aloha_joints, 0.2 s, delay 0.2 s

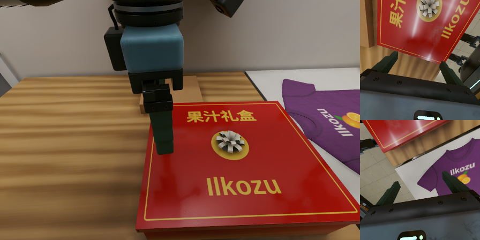R joints 162 73 -92 116 118 -115 -30, 378 -371 189, -1 0 -100, 98 -18 0, 110. L joints 151 16 -83 98 119 -99 2, 414 14 190, 0 -1 -100, -100 -9 0, 109. Torso joints 303. Base. Head -3 43. Camera 229 -4 348, 73 -4 -68, -5 -100 0
[2.642, 0.278, -1.444, 1.719, 2.073, -1.729, 0.036, 0.99, 2.833, 1.269, -1.612, 2.031, 2.052, -2.010, -0.523, 1.00, 0.303, 0.000, 0.000, 0.000, -0.049, 0.750]

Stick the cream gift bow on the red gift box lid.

[2.664, 0.522, -1.438, 1.904, 2.119, -1.762, 0.044, 0.99, 2.835, 1.268, -1.611, 2.030, 2.053, -2.012, -0.522, 1.00, 0.302, 0.000, 0.000, 0.000, -0.049, 0.750]
